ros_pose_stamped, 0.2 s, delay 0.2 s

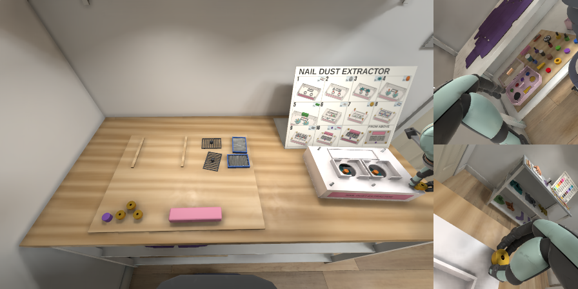R 395 -591 879, 0 0 -100, -29 -96 0, 21, tips 13 22 104, 20 55 105, 5 56 105. L 70 331 469, 0 0 -100, -100 0 0, 81, tips 13 10 103, 18 -89 104, 3 -89 105. Base. Head 0 38. Camera 175 -1 1309, 66 0 -75, 0 -100 0
right_pose: {position: {x: 0.3954, y: -0.5909, z: 0.8792}, orientation: {x: -0.989, y: 0.149, z: 0.000, w: 0.002}}
right_gripper: {position: 0.0211}
right_thumb: {thumb_x: 0.0129, thumb_y: 0.0217, thumb_z: 0.1044}
right_index: {index_x: 0.0200, index_y: 0.0552, index_z: 0.1047}
right_middle: {middle_x: 0.0052, middle_y: 0.0556, middle_z: 0.1051}
left_pose: {position: {x: 0.0703, y: 0.3310, z: 0.4691}, orientation: {x: 0.707, y: -0.707, z: -0.003, w: 0.000}}
left_gripper: {position: 0.0806}
left_thumb: {thumb_x: 0.0127, thumb_y: 0.0103, thumb_z: 0.1033}
left_index: {index_x: 0.0178, index_y: -0.0890, index_z: 0.1043}
left_middle: {middle_x: 0.0034, middle_y: -0.0895, middle_z: 0.1053}
base: {forward: 0.0000, left: 0.0000, turn_left: 0.000}
head: {pan: 0.000, tilt: 0.662}

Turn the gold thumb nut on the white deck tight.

right_pose: {position: {x: 0.3949, y: -0.5906, z: 0.8792}, orientation: {x: -0.965, y: -0.261, z: -0.001, w: 0.003}}
right_gripper: {position: 0.0327}
right_thumb: {thumb_x: 0.0128, thumb_y: 0.0163, thumb_z: 0.1044}
right_index: {index_x: 0.0200, index_y: 0.0617, index_z: 0.1047}
right_middle: {middle_x: 0.0052, middle_y: 0.0623, middle_z: 0.1051}
left_pose: {position: {x: 0.0699, y: 0.3310, z: 0.4692}, orientation: {x: 0.707, y: -0.707, z: -0.002, w: 0.000}}
base: {forward: 0.0000, left: 0.0002, turn_left: 0.000}
